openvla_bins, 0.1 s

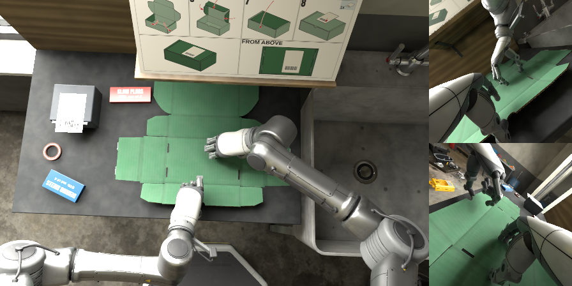R 41 34 1077, -1 19 98, -100 -2 -1, 67, tips 12 9 134, 23 91 135, 6 93 135, -11 94 131. L -49 146 1032, 3 -5 100, -15 99 5, 28, tips 14 -18 122, 17 -77 123, 6 -47 80, -11 -43 72. Base. Camera 1079, 1 -20 -98

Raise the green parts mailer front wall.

128 128 128 128 128 128 170 128 128 128 129 129 128 128 128 128 128 128 128 128 119 124 128 128 128 11 128 127 128 128 128 128 128 128 128 128 128 128 128 128 128
